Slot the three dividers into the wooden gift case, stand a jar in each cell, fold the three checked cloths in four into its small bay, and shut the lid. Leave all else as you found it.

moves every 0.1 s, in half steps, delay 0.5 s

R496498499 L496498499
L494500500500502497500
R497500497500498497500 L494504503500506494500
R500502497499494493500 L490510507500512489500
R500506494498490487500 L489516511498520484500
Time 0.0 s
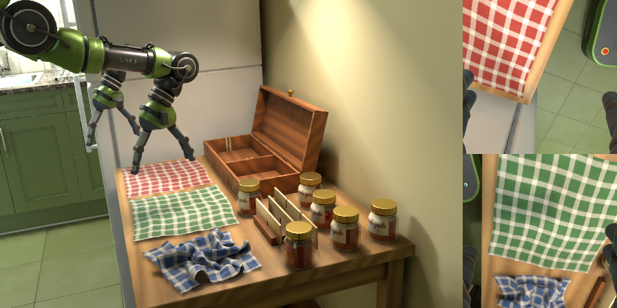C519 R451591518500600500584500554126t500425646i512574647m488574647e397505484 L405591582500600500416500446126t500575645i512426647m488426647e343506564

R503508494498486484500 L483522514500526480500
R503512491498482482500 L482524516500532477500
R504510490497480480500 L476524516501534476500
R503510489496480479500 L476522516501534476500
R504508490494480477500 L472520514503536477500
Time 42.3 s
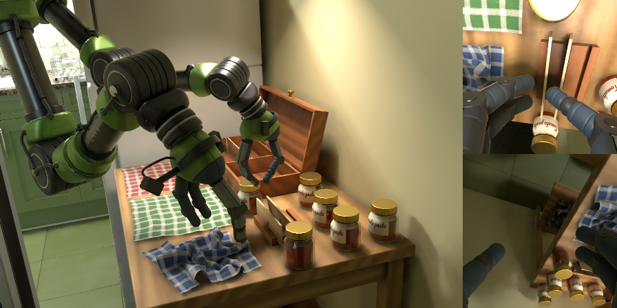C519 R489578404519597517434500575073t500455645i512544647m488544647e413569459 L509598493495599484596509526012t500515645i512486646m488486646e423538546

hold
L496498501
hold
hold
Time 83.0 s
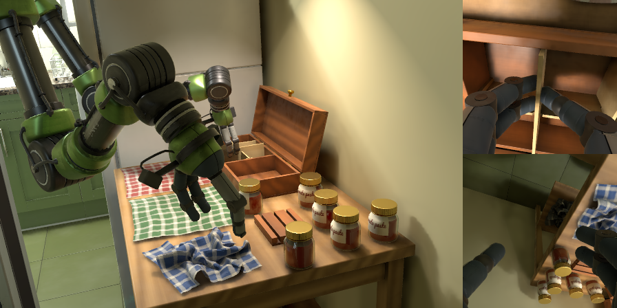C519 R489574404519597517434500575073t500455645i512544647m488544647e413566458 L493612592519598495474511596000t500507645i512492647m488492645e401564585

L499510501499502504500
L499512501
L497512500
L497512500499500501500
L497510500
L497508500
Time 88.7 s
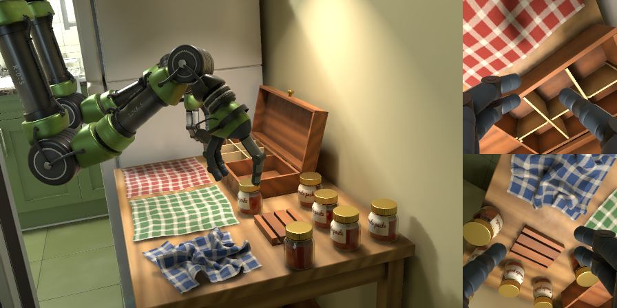C519 R497583469508599507420502560070t500456645i512543647m488543647e404571480 L471597597515598508544486589040t500529646i512472647m488472647e373571587

R513514613496490504500 L400492520520532491500
R511512603494490503500 L410492518517530491500
R510512590494492503500 L421494515515526493500
R508508569497494503500 L439494511511518494500
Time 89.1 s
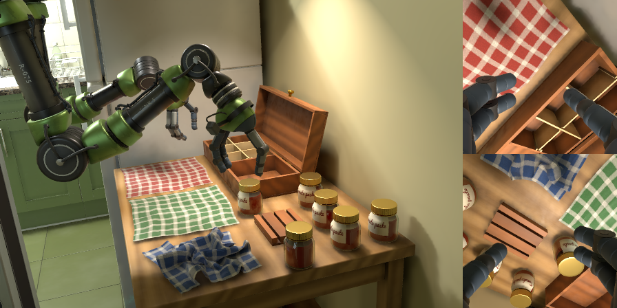C519 R499586487504600505417501556069t500457645i512543647m488543647e406571484 L457596600521597515560475576050t500534645i512467647m488467647e353572590

R505506547499496501500 L458496506507512496500
R503502525
L489498500501504499500
hold
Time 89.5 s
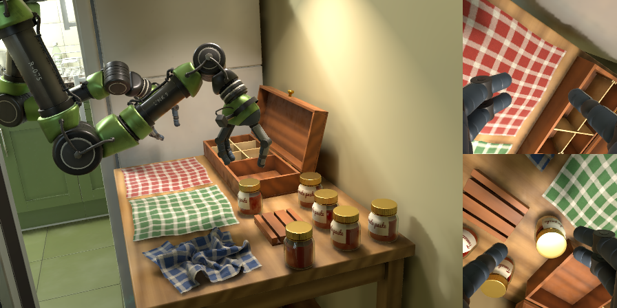C519 R501588506501600501414501551068t500458645i512542647m488542647e411569489 L441594603529593521571464561059t500539645i512463647m488463647e328566593

hold
hold
hold
hold
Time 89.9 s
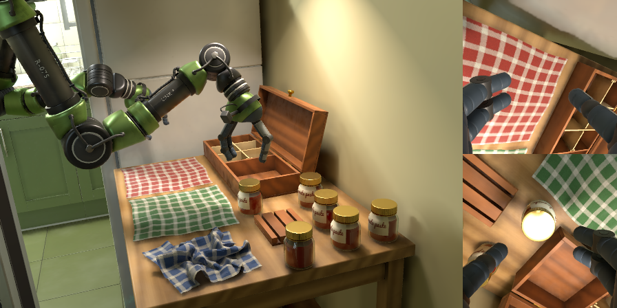C519 R503590516500600499413500548068t500458645i512542647m488542647e415568492 L433593605534591523575459552059t500539645i512463647m488463647e316560594

L499500499
R499500496
hold
L499500499
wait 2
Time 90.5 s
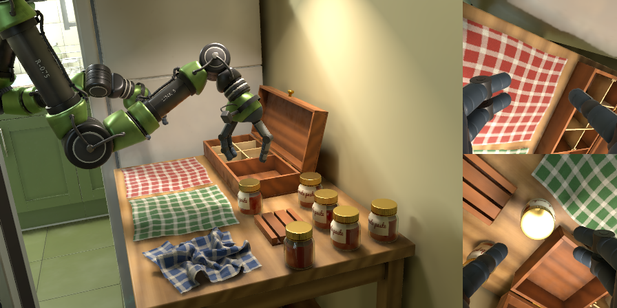C519 R503590516500600500412500548068t500458645i512542647m488542647e415568493 L432593605534591523575459552059t500539645i512463647m488463647e315560594

R499504499 L499504499
R499516499e500516500 L499516499e501518501
R499536499e500534500 L499536499e501536501
R497554500e500550500 L499554499e501552501
R497564500e499556499 L499564499e500556500
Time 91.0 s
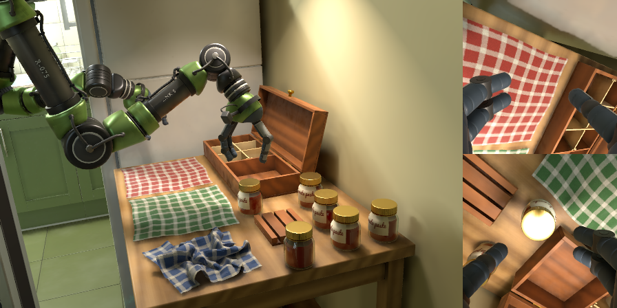C519 R503590515500600500412500548068t500458645i512542647m488542647e414568492 L432593605534591523575459552059t500539645i512463647m488463647e315560595

R497564500e499556499 L499564499e500556500
R499558499e499556499 L497560500e500556500
R499550499e503556500 L497550500e500556500
R499536499e506550503 L497536500e503552500
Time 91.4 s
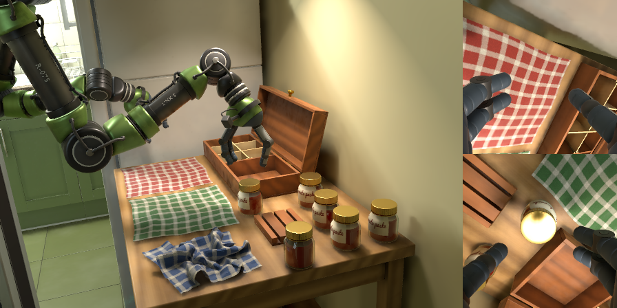C519 R503594515500600500412500548068t500458645i512542647m488542647e414570492 L432597605534591523575459552059t500539645i512463647m488463647e315561595

L499518499
hold
hold
hold
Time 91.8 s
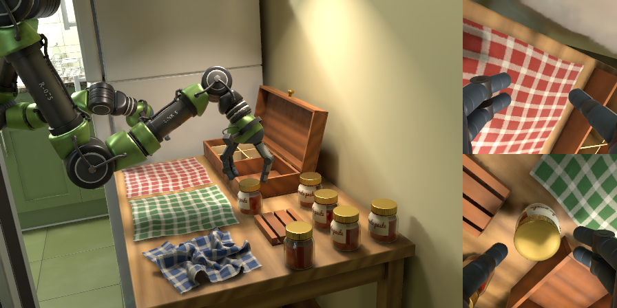C519 R503604515500600500412500548068t500458645i512542647m488542647e414579492 L433608605534591523575459552059t500539645i512463647m488463647e315571595

Rt500503500i500497500m500497500
Rt500505500i500495500m500495500
Rt500505500i500495500m500495500
Rt500505500i500495500m500495500
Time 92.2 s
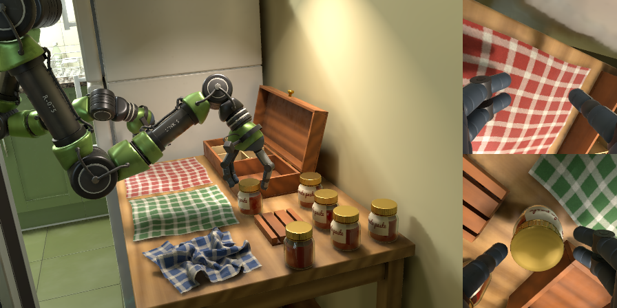C519 R503607515500600500412500548068t500458645i512542647m488542647e414586492 L433611605534591523575459552059t500539645i512463647m488463647e315577595

Rt500505500i500495500m500495500
Rt500505500i500495500m500495500
Rt500499500i500495500m500495500
Rt500499500i500495500m500495500
Ri500495500m500495500
Ri500495500m500495500
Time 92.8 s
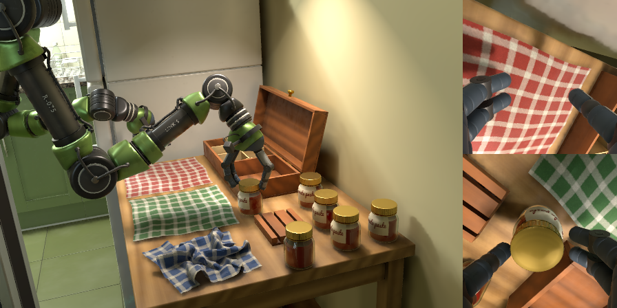C519 R503608515500600500412500548058t500463645i512537647m488537647e414586492 L433611605534591523575459552059t500539645i512463647m488463647e315577595

Ri500495500m500495500
Ri500499500m500495500
Rt500511498i500493498m500493498
Rt500523494i500484495m500485495
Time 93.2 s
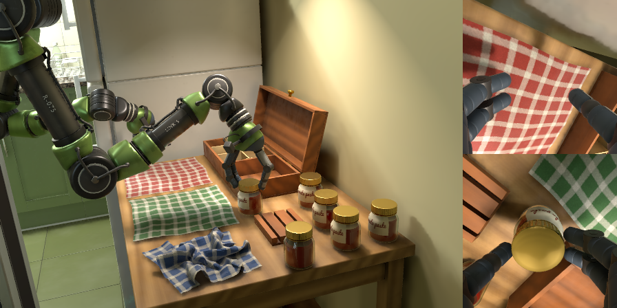C519 R503608515500600500412500548050t500464645i512531647m488531647e414586492 L433611605534591523575459552059t500539645i512463647m488463647e315577595

Rt500533489i500476492m500477492
Rm500477492
Ri500475492m500476492
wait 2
R499492499
R499484499
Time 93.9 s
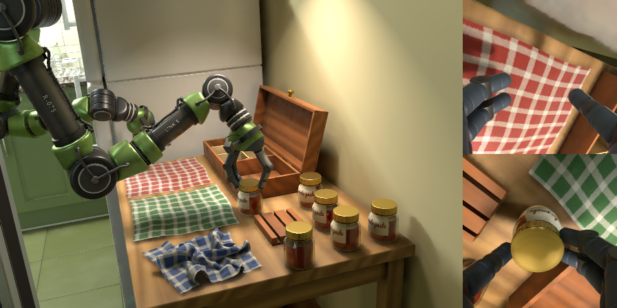C519 R503608515500600500412500548044t500466645i512527646m488527646e414586492 L433611605534591523575459552059t500539645i512463647m488463647e315577595

R500470500
R499458501
R497446503
R496436507
R495432514
R492436528500498500500
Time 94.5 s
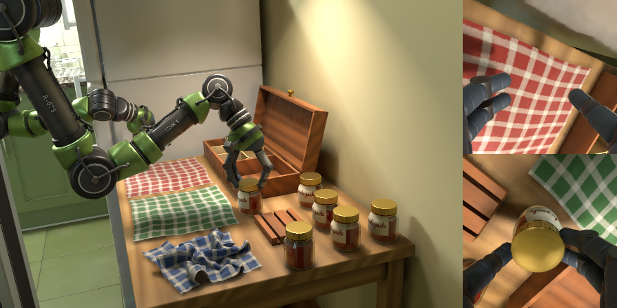C519 R503607515500600500412500548043t500467644i512527646m488527646e415586492 L433611605534591523575459552059t500539645i512463647m488463647e315577595

R489444548500494500500
R484454568500488500500
R481466588500478500500
R477478601500472500500
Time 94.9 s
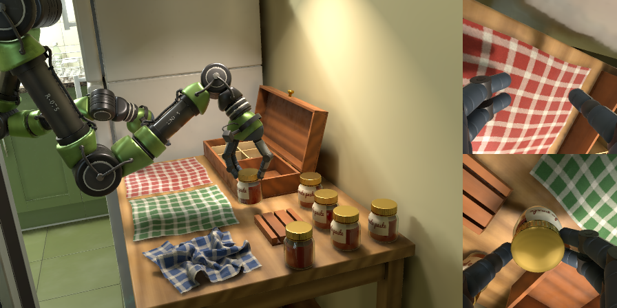C519 R503600516500600500412501548043t500467644i512527646m488527646e417585494 L433611605534591523575459552059t500539645i512463647m488463647e315577595

R476488611500466500500
R474494615501462501500
R475496618501458501500
R475498618501458501500
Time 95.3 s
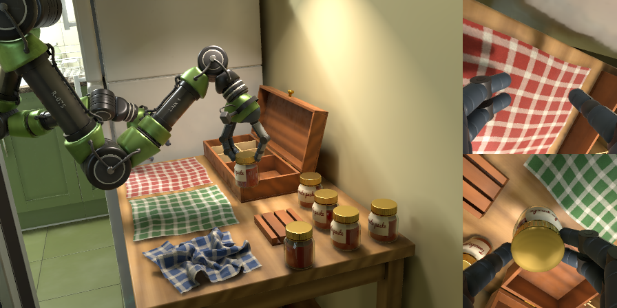C519 R502591522500600500411501546043t500467644i512527646m488527646e422582498 L433611605534591523575459552059t500539645i512463647m488463647e315577595

R473498616500458500500
R473498616501460499500
R473496616501460499500
R475496618503460500500
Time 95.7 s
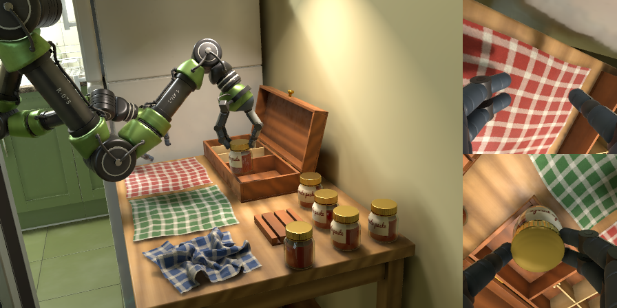C519 R498588540500600499404501530043t500467644i512527646m488527646e422581504 L433611605534591523575459552059t500539645i512463647m488463647e315577595

R475496618501458501500
R475498618501458501500
R473498616501458499500
R473496616501460499500
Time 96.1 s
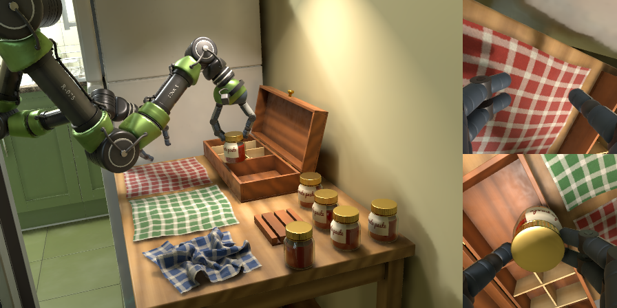C519 R494588559500600499400500506043t500467644i512527646m488527646e423578512 L433611605534591523575459552059t500539645i512463647m488463647e315577595

R473496616501460499500
R476496613501462501500
R476500605501466501500
R478502594503472500500
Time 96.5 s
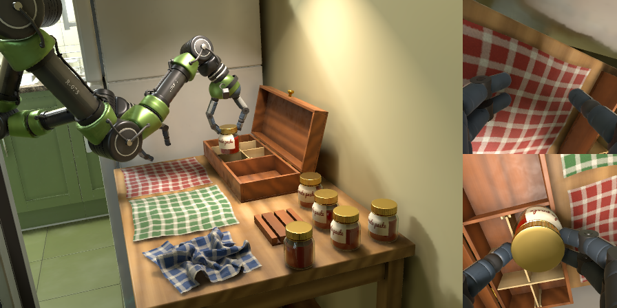C519 R490588579500600499401500483043t500467644i512527646m488527646e423574520 L433611605534591523575459552059t500539645i512463647m488463647e315577595

R481506579501480499500
R484508565501488499500
R488510552
R491510541
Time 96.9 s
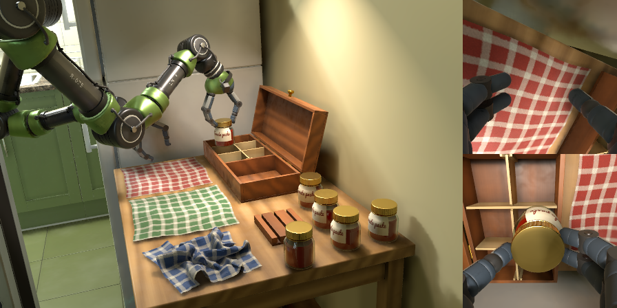C519 R486589598500600499408500461043t500467644i512527646m488527646e424569529 L433611605534591523575459552059t500539645i512463647m488463647e315577595

R493506530
R493504518
hold
R497498503
